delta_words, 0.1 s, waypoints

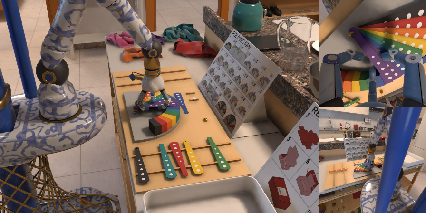R -36 725 1182, 0 100 6, 82 -4 56, 42, tips 0 -30 134, 25 14 134, -25 14 134. Base. Camera 1573, -1 52 85, 100 2 0

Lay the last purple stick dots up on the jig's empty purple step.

R right 1 up 4 near 1 ccw 1 open 11t500496501i505503501m495503501 B500500500
